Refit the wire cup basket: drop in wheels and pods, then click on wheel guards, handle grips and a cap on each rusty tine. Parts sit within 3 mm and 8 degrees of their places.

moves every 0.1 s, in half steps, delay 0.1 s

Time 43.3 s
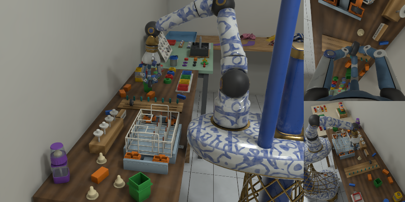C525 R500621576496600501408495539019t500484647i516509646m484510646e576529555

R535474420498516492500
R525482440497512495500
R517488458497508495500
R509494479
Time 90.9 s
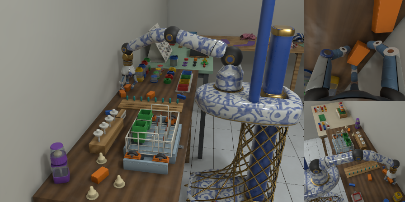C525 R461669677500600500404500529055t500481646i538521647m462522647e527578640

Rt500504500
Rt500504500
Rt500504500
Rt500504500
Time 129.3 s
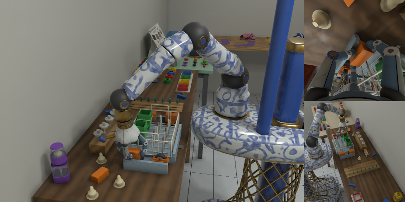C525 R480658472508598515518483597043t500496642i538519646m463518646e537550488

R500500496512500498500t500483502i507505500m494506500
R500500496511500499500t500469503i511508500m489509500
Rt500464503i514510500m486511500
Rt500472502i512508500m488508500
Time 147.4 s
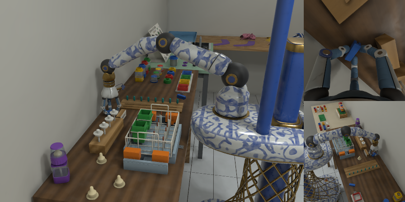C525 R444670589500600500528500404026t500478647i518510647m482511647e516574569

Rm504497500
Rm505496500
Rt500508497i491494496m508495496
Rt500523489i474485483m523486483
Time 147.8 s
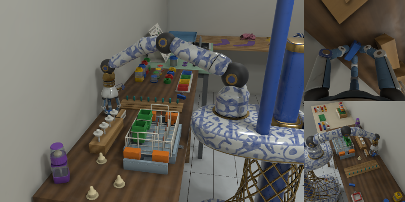C525 R444670589500600500528500404024t500477647i517510647m486509647e516574569

Rt500534479i464478468m534479467
Rt500536475i468478468m532477466
Rt500535476i470478468m530478467
Ri471478469
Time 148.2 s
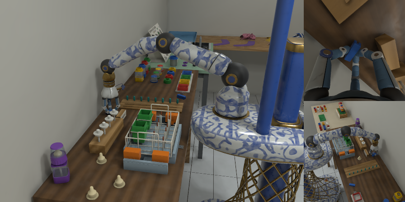C525 R444670589500600500528500404010t500480645i505508642m495508642e516574569

Rt500534478
hold
hold
R506478499
R511454496
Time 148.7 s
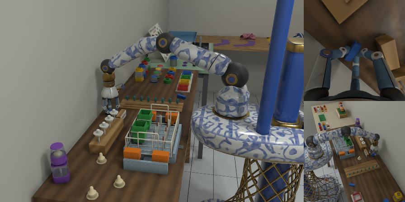C525 R444668589500600500528500404010t500481645i505508642m495508642e516572569

R519428494
R524412486
R534406462500504500500
R544412436499508498500e542408457
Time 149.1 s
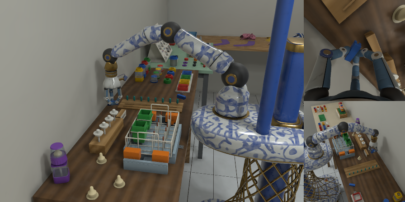C525 R449653587499600500527500404010t500481645i505508642m495508642e521562568

R549434412499510498500
R549458396499512498500
R550474386499514498500
R551480383501514497500
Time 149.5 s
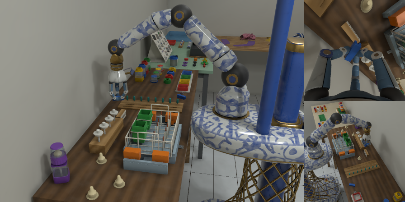C525 R459640567499600500519500402010t500481645i505508642m495508642e531543558

R551482383499514498500
R549482384498516497500
R551482383498516497500
R549482384499514498500
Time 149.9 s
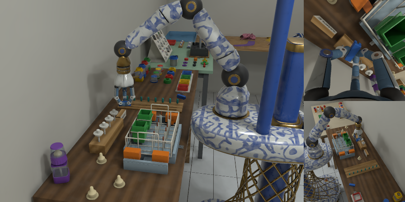C525 R470636542500600501507501400010t500481645i505508642m495508642e539532545

R549480384499514498500
R549480384499514498500
R549482384499514498500
R550482386499514498500
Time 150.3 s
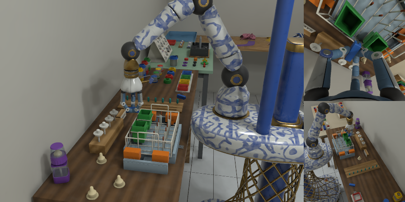C525 R480632516500600501497501400010t500481645i505508642m495508642e546526535

R550482386499514498500
R549482387499514498500
R546488398499514498500
R537496415497512499500
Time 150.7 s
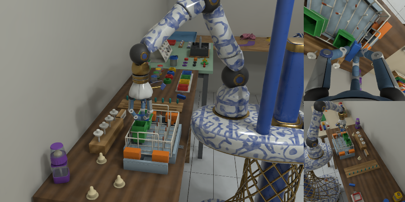C525 R492629489500600501484501401010t500481645i505508642m495508642e552524524

R523510443
R513522470500502500500
R506518490500502500500
hold
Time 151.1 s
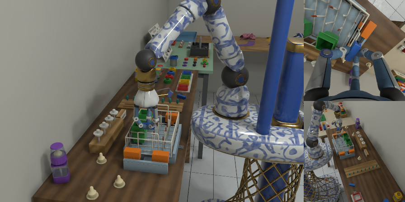C525 R495632481500600501481501402010t500481645i505508642m495508642e551525521

hold
hold
hold
R501510502500498500500
R502522503503498501500
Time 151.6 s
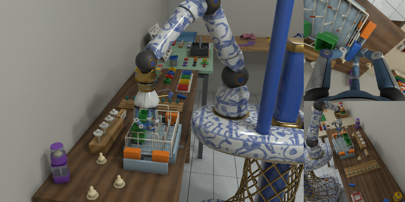C525 R495632481500600500481500402010t500481645i505508642m495508642e551525521

R502524503
R501522502503498501500
R500522500
R500522500
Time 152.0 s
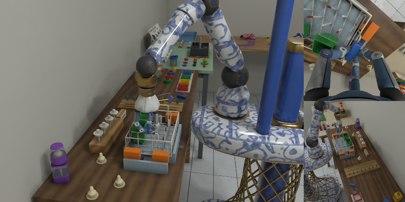C525 R496637481500600502482502402010t500481645i505508642m495508642e548527520

R498522501
R501526502
Rm530477468
R500522500
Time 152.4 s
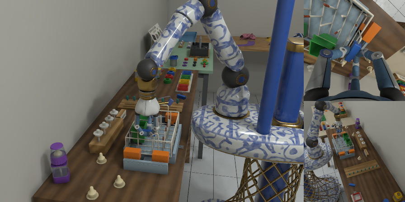C525 R496639481499600502482502402010t500481645i504508641m495508642e547527519

hold
hold
R500512500
R500504500
R500498500
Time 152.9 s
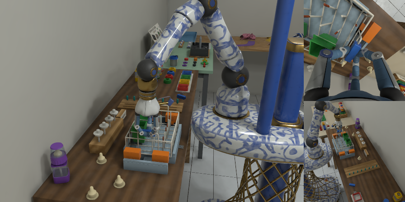C525 R496639481499600502482502402010t500481645i504508642m495508642e547527519

R500494500
R500494500
R498494501
hold
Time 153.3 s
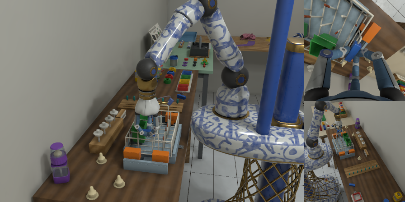C525 R496639481500600502482502402010t500481645i505509642m495508643e548527520

R500496500
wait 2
Rt500518491i483487487m517487486
R500498500t500501500i499500500m501500500
Rt500499500i501500500m499500500
Rt500499499i501501499m499500499
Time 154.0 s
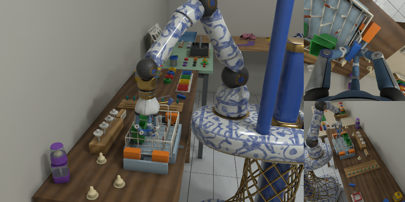C525 R496638481499600502482502402013t500479646i506509643m494509644e548527520

Rt500499499i501500499m499500499
Rt500498499i501500499m499500499
R501500502t500490501i513505502m486505502
Rt500490501i518506503m481506503
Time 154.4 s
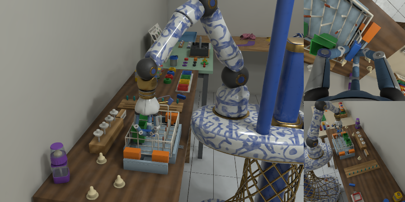C525 R496638481499600502482502402018t500476645i508511642m492511643e548527520

R499500503t500494501i517504504m483505503
R499500503t500500501i509502502m492502501
R501500502i503500501m498500501
hold
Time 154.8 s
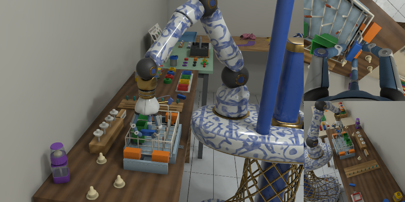C525 R496638482499600502482502402044t500470647i525515646m474515646e548527520

hold
hold
R500478500t500497500i503501500m497501500
R500454500t500492500i508504500m492504500
R501428502
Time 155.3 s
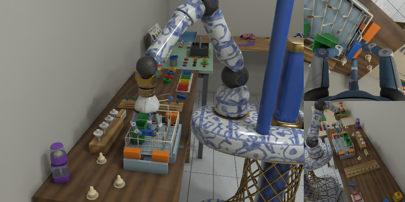C525 R495635482499600502482502402047t500468647i527516646m473516647e549526520

R502412508
R510412538500502500500
R520428571499506498500t500499500
R529468599499510498500
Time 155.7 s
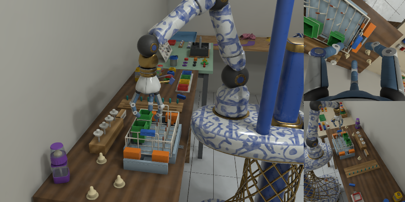C525 R497617487499600502481502402061t500462647i533519646m467519647e559521524

R530508614500512500500
R531528618502512499500
R532532617502512499500
R533534619502512499500
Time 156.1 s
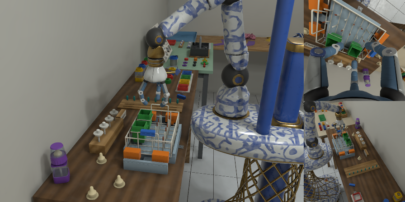C525 R505620515499600501472501404061t500462647i533519646m467519647e574517531

R534534616502512499500
R532534617502512499500
R531534616502512499500
R532534617502512499500
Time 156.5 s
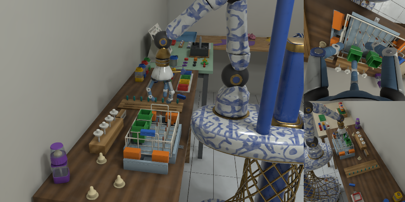C525 R512627540500600500463500407061t500462647i533519646m467519647e578516534

R532534617502512499500
R532534617502512499500
R531534618503512501500
R532536620503512501500
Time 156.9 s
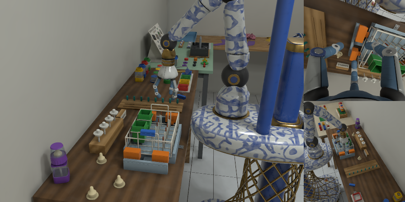C525 R520635565500600500455500411061t500462647i533519646m467519647e574517539

R532536617502512499500
R532534617502512499500
R532534620502512499500
R531534618502510499500
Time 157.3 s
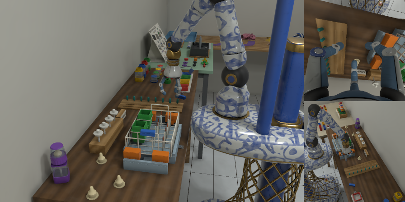C525 R526641587500600499448499414061t500462647i533519646m467519647e568519546

R531536618503510501500
R532536620503512501500
R532534620502512499500
R531534618502512499500
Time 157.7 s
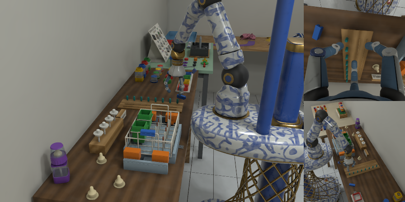C525 R535650616500600499440499420061t500462647i533519646m467519647e559528566

R529536615503512501500
R526536603503510501500e487550570
R522538587503508501500e486550561
R514538557502506499500
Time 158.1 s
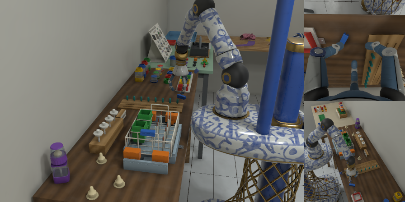C525 R540656636500600499435499424061t500461647i533519646m467519647e557536578

R505536529
R501522511
hold
hold
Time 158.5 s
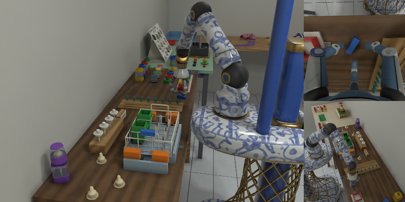C525 R542662642500600499433500425061t500461647i533519646m467519647e556542586

hold
hold
R500516500501500502500t500506500i496498500m505497500
R500530500
R501534502t500506500i496498500
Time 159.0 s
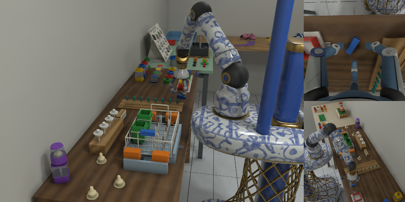C525 R542665641500600500434500425056t500465647i532518646m469518647e555544587

R500528500t500506500i496498500m505497500
R500516500t500506500i496498500
Rt500506500i496498500m505497500
R500500500t500506500i496498500m505497500
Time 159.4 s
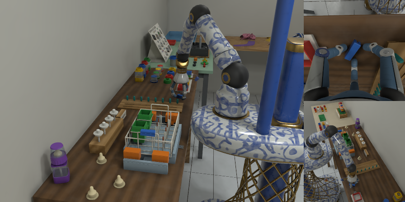C525 R542669642500600500433500425043t500472647i527516646m474515647e555546589

Rt500506500i496498500m505497500
Rt500506500i496498500m505497500
Rt500506500i496498500m505497500
Rt500506500i496498500m505497500
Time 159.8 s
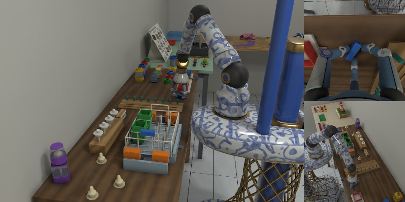C525 R542670642500600500434500425032t500479647i523514646m479512647e555546589

Rt500500499i496497500m501500499
Ri496497500m500500499
Rt500500499i496496500
Ri496497500
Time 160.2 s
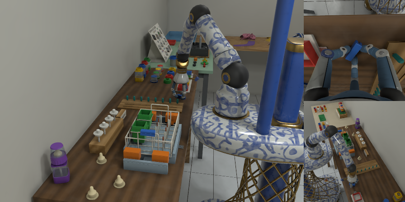C525 R542669642500600500434500425028t500480647i519512647m481512647e555546589

Rt500501500i495496500
Rt500507497i492494496m508495497
Rt500521489i476485483m524485485
Rt500533479i465479468m536478470
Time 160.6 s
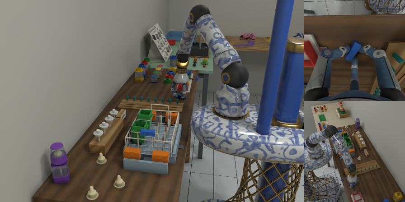C525 R542669642500600500434500425021t500480647i514510646m484510645e555546589

Rt500536475i467477467m532478470
Ri472478471m527479473
Rt500535476
hold
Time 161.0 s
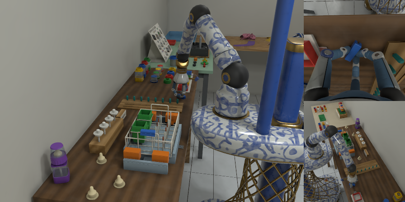C525 R542669642500600500434500425010t500481646i505509641m494509641e555546589

hold
hold
R498478497500502500500
R493456488500510500500
R487444461500530500500
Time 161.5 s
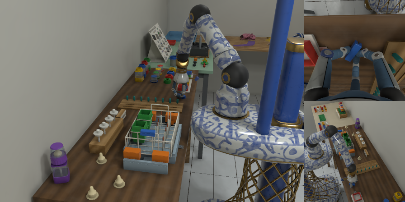C525 R542666641500600500432500426010t500482646i504509641m494509641e555543586

R477440435500552500500
R469444409498572501500
R463452395497584499500
R462458388497588499500
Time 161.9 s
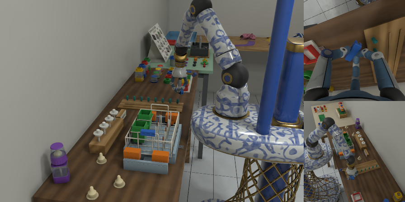C525 R537656629499600501411499454010t500482646i504509641m494509641e554534574

R461460387497592499500
R462460388497590499500
R461460387497590499500e514470407
R461460387497590499500
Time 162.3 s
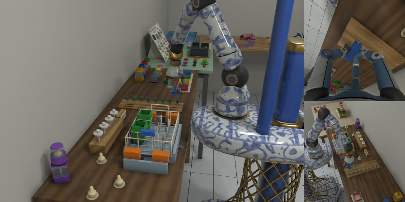C525 R527645601499600501404499528010t500482646i504509641m494509641e555524548

R461460387497590499500
R462460388497590499500
R463460390497590499500
R462460388497590499500
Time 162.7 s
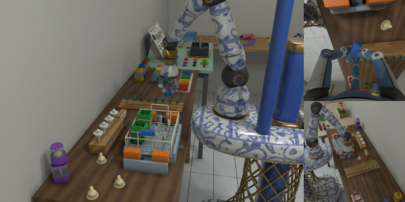C525 R520638580500600501436499577010t500482646i504509641m494509641e562520537

R463462390497588499500
R466470400497580499500
R470480416499570498500
R479498443500548500500
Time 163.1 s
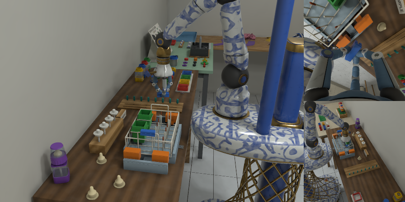C525 R512630557500600501495499600010t500482646i504509641m494509641e571518532

R488516467498526501500
R496514489498512501500
R499506498
hold
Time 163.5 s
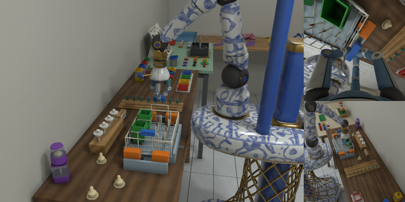C525 R508631548500600501519499598010t500482646i504509641m494509641e569518529

hold
hold
R501510497497496499500
R501520495495494499500
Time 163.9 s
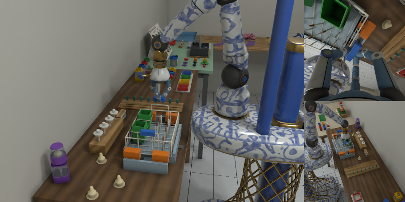C525 R508632548500600500519500598010t500482646i504509641m494509641e569518529

R502524496496496500500
R502524499
R500522500
R500522500
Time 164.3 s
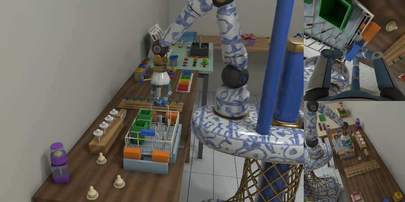C525 R509637547500600498517502599010t500482646i504509641m494509641e565519528

R501522502
R503526501t500534477
hold
R501522502
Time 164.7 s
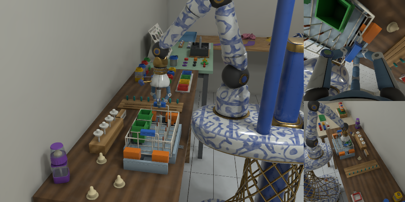C525 R509639547500600497516503599010t500482645i504510641m495510641e562520527

hold
hold
R500512500
R500504500
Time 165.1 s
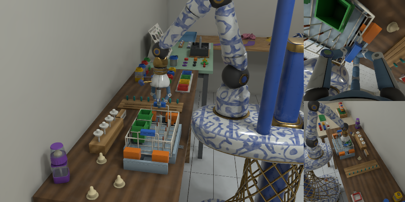C525 R509639547500600497516503599010t500482645i504510641m495510641e562520527

R501498502
R501494502
R501494502i473477470
hold
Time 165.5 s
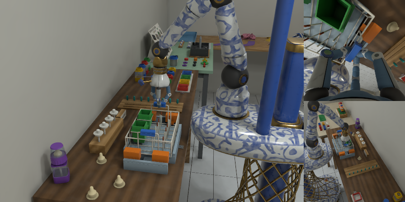C525 R509639547500600498516502599011t500482645i504510642m495510641e563520527

Rm527478472
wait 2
Rt500519490i484487487m515487488
Rt500501500i499500500m501500500
R500498500t500499500i501500500m499500500
R500498500t500499500i501501500m499501500
Rt500499499i501500499m499501499
